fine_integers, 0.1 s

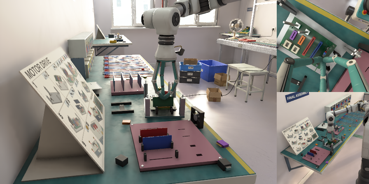R 451 -333 68, 2 0 -100, 19 98 1, 0, tips 0 -6 197, 3 3 198, -4 3 198. Base. Camera 762 423 361, -25 -91 -32, -96 27 -1
45104,-33261,6816,3026,31050,52,0,0,-646,19652,262,347,19845,-363,314,19760,0,0,0

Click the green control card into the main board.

45004,-33361,4924,3001,31098,8,4790,0,1991,18449,-3183,-1962,17595,3012,-1793,17698,-12,-3,0
